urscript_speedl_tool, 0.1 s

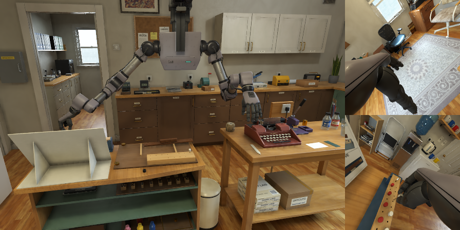R -664 488 1207, 0 100 0, -100 0 0, 3, tips 15 38 125, 21 58 125, 5 54 125, -12 43 56, -28 40 51. L 408 353 1089, 0 100 0, -1 0 100, 96, tips 15 12 123, 26 -105 124, 5 -106 125, -16 -106 122, -40 -102 103. Base. Camera 1478, 0 30 95, 100 1 0

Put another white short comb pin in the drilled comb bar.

speedl(in_tool([-0.014, -0.002, 0.010, 0.00, 0.00, 0.00]), a=5) # right
rq_move(255) # right
set_thumb([0.000, 0.000, 0.000]) # right
set_index([0.000, 0.000, 0.000]) # right
set_middle([0.000, 0.000, 0.000]) # right
set_ring([0.000, 0.000, 0.000]) # right
set_little([0.000, 0.000, 0.000]) # right
speedl(in_tool([0.000, 0.000, 0.000, 0.00, 0.00, 0.00]), a=5) # left
rq_move(0) # left
set_thumb([0.000, 0.000, 0.000]) # left
set_index([0.000, 0.000, 0.000]) # left
set_middle([0.000, 0.000, 0.000]) # left
set_ring([0.000, 0.000, 0.000]) # left
set_little([0.000, 0.000, 0.000]) # left
set_base([0.000, 0.000, 0.00])
